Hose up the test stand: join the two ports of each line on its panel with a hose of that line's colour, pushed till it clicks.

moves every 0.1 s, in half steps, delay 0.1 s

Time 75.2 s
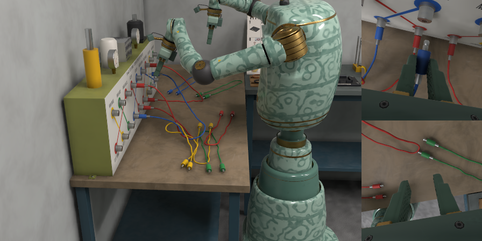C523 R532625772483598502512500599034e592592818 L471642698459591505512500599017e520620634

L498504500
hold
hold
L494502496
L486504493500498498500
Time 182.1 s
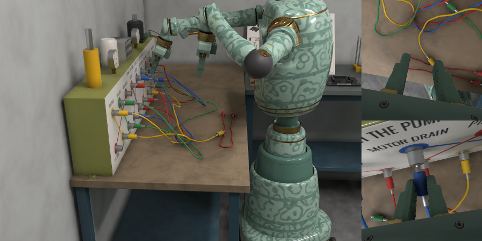C523 R465645723458591506513500599016e532602777 L516625645483598502512500599034e560601588

hold
hold
hold
R490500503
R486500503
R480500505
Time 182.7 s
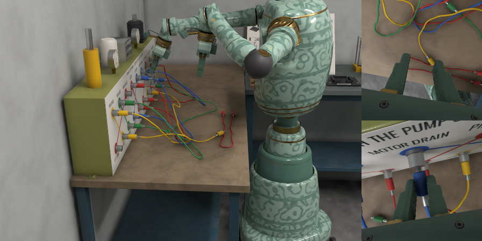C523 R464645723458591506513500599016e532602777 L516625645483598502512500599034e560601588

R474500504
R472500506500500504500
R470500506
R472500506
R476500504
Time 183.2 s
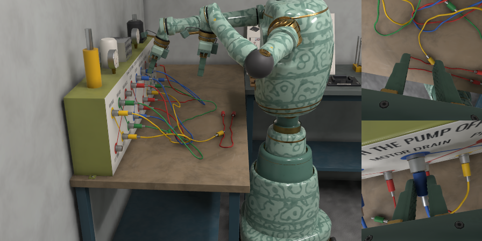C523 R462645724460591505513500599016e532601774 L516625645483598502512500599034e560601588

R482500505
R488500503
R494500504
R500500502
hold
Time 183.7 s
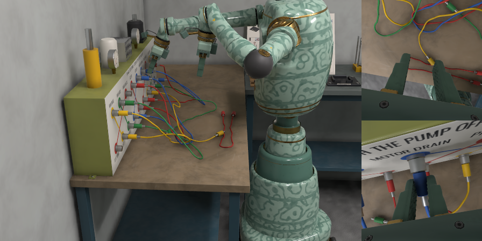C523 R462645724459591506513500599016e532602775 L515625645483598502512500599034e560601588

hold
hold
R500500502500500500518
hold
hold
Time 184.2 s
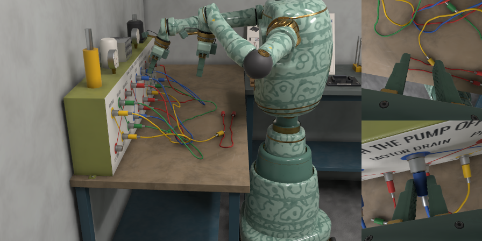C523 R462645724458591506513500599025e532602776 L515625645483598502512500599034e560601588

hold
R504492498
R508484499
R514468499
R524448498
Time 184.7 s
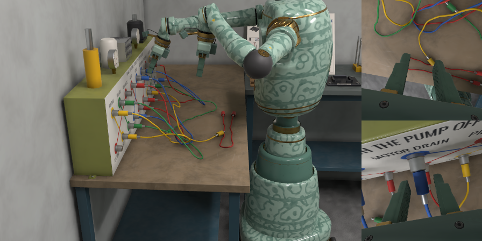C523 R463643724458590505513500599034e532601777 L515625645483599502512500599034e560601588

R526428498
R522414499
R532436496500492500500
R555484492500478500500
R569526493502468500500
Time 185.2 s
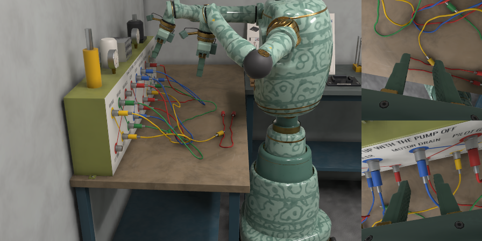C523 R470626723457590504510500599034e532592780 L515625645483598502512500599034e560601588

R575552493502464498500
R577564491500464498500
R577568491500464498500
R579568491500464498500
R577568491500466498500
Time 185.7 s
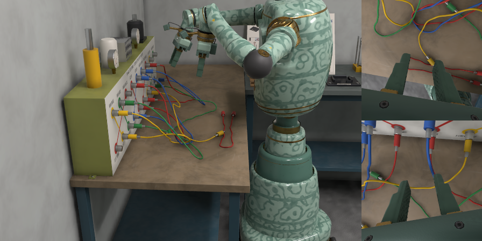C523 R489638720458590491478500598034e533602793 L515625645483599502512500599034e560601588

R577568489500466498500
R577566489500464500500
R573568493500466500500
R569574493500470498500
R553576494500476498500
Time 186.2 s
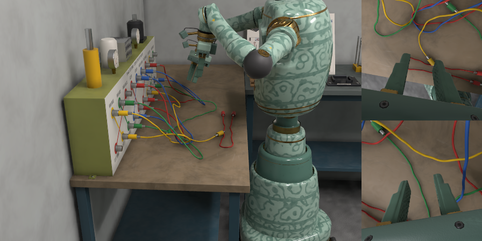C523 R512659717464590477445499584034e540621801 L515625645483598502512500599034e560601588

R532574496498486500500
R516564499498494500500
R506542500
R502522500
hold
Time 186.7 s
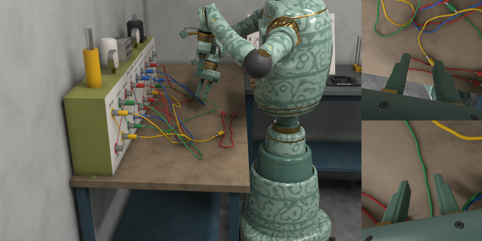C523 R518675716467590473437500578034e545631803 L515625645483598502512500599034e560601588

hold
hold
R494510496500498500497
R489522491500494500490
R481540485500490500500
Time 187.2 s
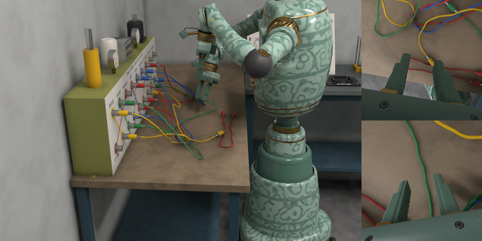C523 R517677716467590473437500578033e546632802 L515625645483598502512500599034e560601588

R473556482500488500500
R475560482500488500500
R483556485
R491544491500496502500
R494528496500498502497
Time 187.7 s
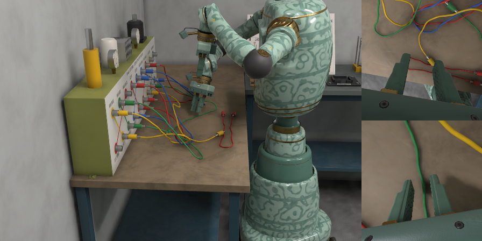C523 R512691712470591471430500572024e548638797 L515625645483599502512500599034e560601588

R498514498
hold
hold
R500500500500500500479
hold
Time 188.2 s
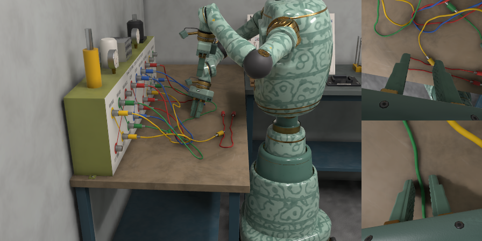C523 R511695711470591470429500571021e549639796 L515625645483598502512500599034e560601588

hold
hold
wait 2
R510498507
R519496515
R534494530
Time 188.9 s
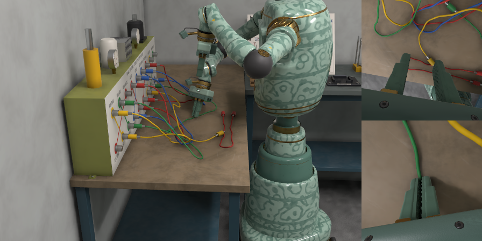C523 R512695711470591470429500571003e549639797 L515625645483599502512500599034e560601588

R549492541
R559492548
R561492552500498498500
R560494556500496498500
R558496560500494500500
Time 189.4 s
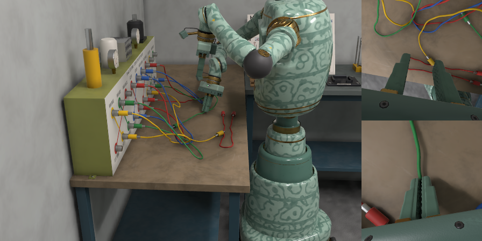C523 R525693722470590470429500571003e555640810 L515625645483598502512500599034e560601588

R554498562500490500500
R550502563500486500500
R546504567500484500500
R543504569500482500500
R540504565500482500500
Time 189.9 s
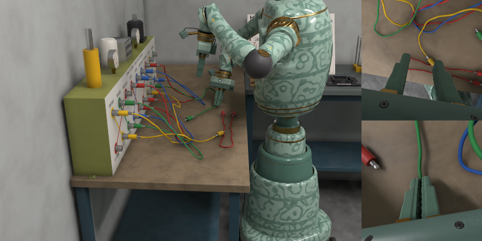C523 R539693740473590467422500563003e568636829 L515625645483598502512500599034e560601588

R536506559502484500500
R527504542500488500500
R516502527500494498500
R507500513
hold
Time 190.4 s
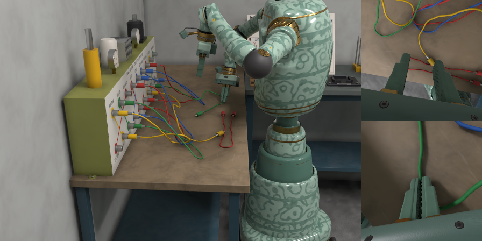C523 R548694753478590464415500552003e580629841 L515625645483598502512500599034e560601588

R500500500
hold
hold
hold
R500500500500498502527
hold
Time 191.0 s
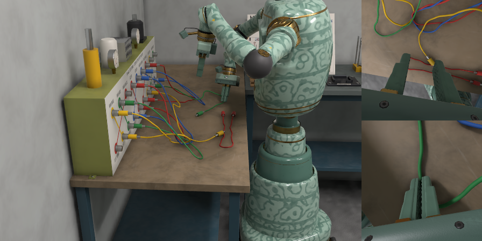C523 R548694754478591464415500552003e580628841 L515625645483598502512500599034e560601588

R502500500500500500500
hold
R500494500
R502488502504500498500
R504474504508500495500
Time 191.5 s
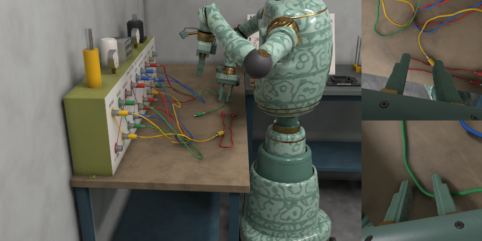C523 R548694754478591464414500552030e580628841 L515625645483598502512500599034e560601588

R504458506511500493500
R504448506513500493500
R506446506515500491500
R506454506515500491500
R504470504510500495500
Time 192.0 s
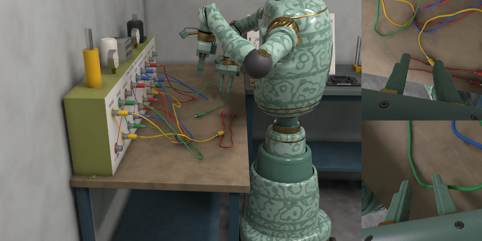C523 R549681755485595474415500552030e573623840 L515625645483598502512500599034e560601588

R504484502
R502494502
hold
hold
hold
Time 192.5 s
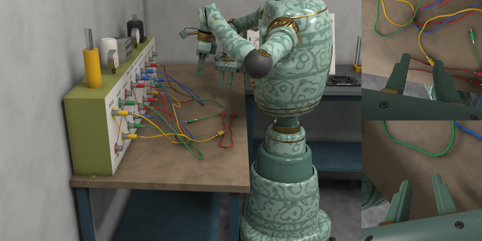C523 R549678756486596477415500552030e570620840 L515625645483598502512500599034e560601588

hold
hold
hold
R495498490500502500500
R487498479500504500500
R477498460498510502500
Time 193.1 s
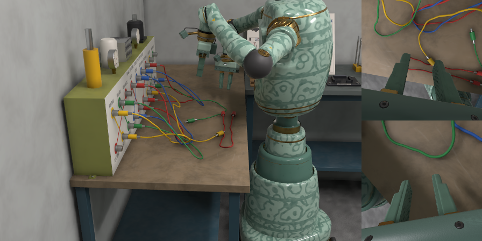C523 R549678754486596478415500553030e569621839 L515625645483598502512500599034e560601588

R468496444496516504500e447510452
R459496429496520504500e438512438
R451496421494522504500
R450494416494522506500
R450494414494524506503
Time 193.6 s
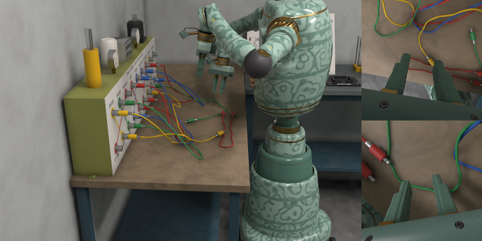C523 R537678737479595477425500566030e554624824 L515625645483598502512500599034e560601588

R448496414494524506500
R448496414494524506500
R448494416495524508500
R449494418495522508500
R455494425495520508500
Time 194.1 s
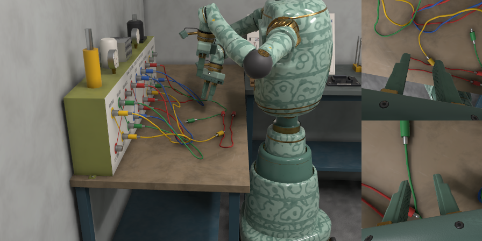C523 R523677713469593478442500581033e542627800 L515625645483599502512500599034e560601588

R462494437496518506500
R473496456496512504500
R484498475498508504500
R493498489
hold
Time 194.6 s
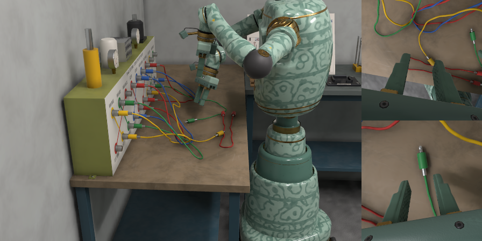C523 R515676700463591480453500588033e539627784 L515625645483598502512500599034e560601588

hold
hold
R494510498
R486524495500502500500
R475544490500504500500
R467558486500506500500
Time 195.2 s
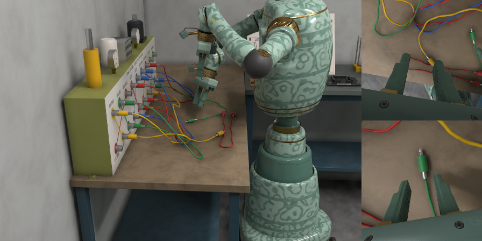C523 R513678700462591481453500588033e540629783 L515625645483598502512500599034e560601588

R469562488498506500500
R479558491
R486544493
R492528495
R498514498
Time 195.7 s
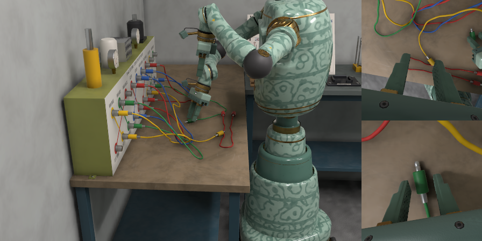C523 R506694697462591482456500590033e543635777 L515625645483598502512500599034e560601588

hold
R500502502
R500502502500502500467
hold
R500502500500500500500
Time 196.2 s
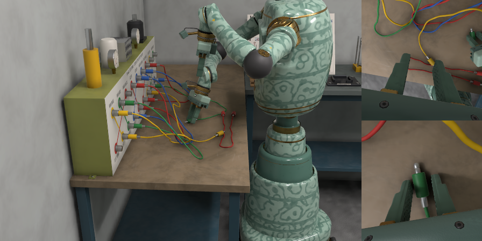C523 R506695697462591482457500590017e544636777 L515625645483598502512500599034e560601588

hold
hold
hold
R502490500
R506476500
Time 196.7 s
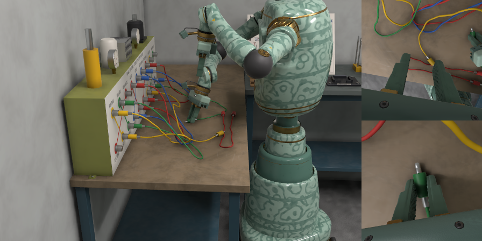C523 R506695697462591482457500590017e544636777 L515625645483598502512500599034e560601588

R510452505
R513432509
R515422515
R516418523500502500500
R517418539502506500500e479454537
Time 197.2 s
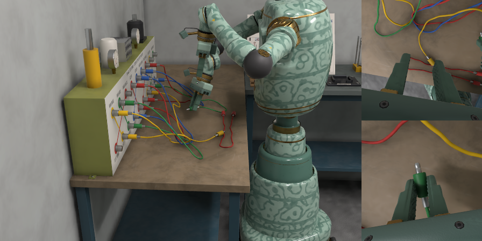C523 R509679699461590481457500590017e541631781 L515625645483598502512500599034e560601588

R518424557502508498500e483450549
R517432573500510498500
R514438583502512500500
R514440587502514500500
R514440587502514498500
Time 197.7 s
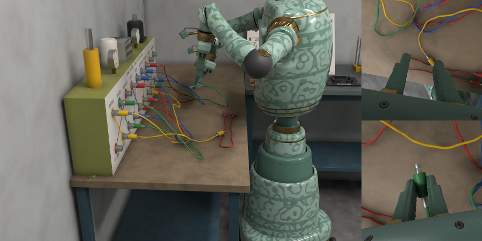C523 R513660717459590485465500594017e538619795 L515625645483598502512500599034e560601588

R514442587502514498500
R510442589502514500500
R500446592500516500500
R490454596500516498500e539468577
R475464597502516498500e543480571
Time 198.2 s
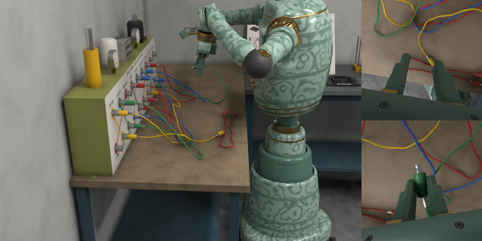C523 R515644741458590490478501598017e543605816 L515625645483598502512500599034e560601588

R463472596502518500500e544486561
R456476593500518500500
R454480593500518500500
R452482593500518500500
R452480591502518500500
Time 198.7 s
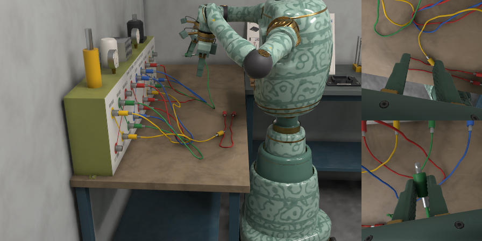C523 R505638768458591497495501600017e555601833 L515625645483598502512500599034e560601588

R452482591502518500500
R450484589500516502500
R449498577500514502500
R448514563500512502500
R447530541500508502500
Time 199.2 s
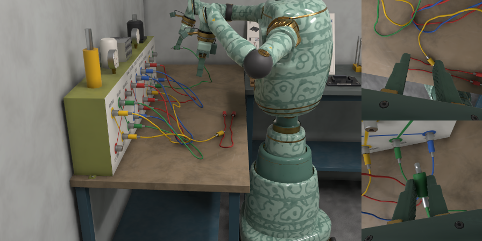C523 R491635791458591504510500600017e563601840 L515625645483598502512500599034e560601588

R452540521502504500500
R467534508
R480522501
R492512499500500502500
hold
